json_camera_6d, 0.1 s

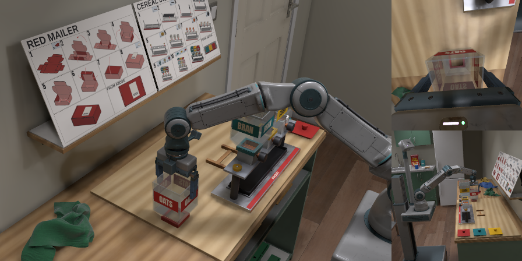R -58 168 1278, -4 84 53, 83 32 -45, 110. Base. Camera 967, 4 -84 -54
{"arm": {"position": [-0.058, 0.168, 1.278], "rotation": [0.554, -0.427, 0.715, 0.832, 0.322, -0.452], "gripper": 0.110}, "base": [0.000, 0.000, 0.000]}

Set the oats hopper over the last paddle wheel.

{"arm": {"position": [-0.059, 0.168, 1.278], "rotation": [0.554, -0.426, 0.715, 0.832, 0.323, -0.452], "gripper": 0.094}, "base": [0.000, 0.000, 0.000]}
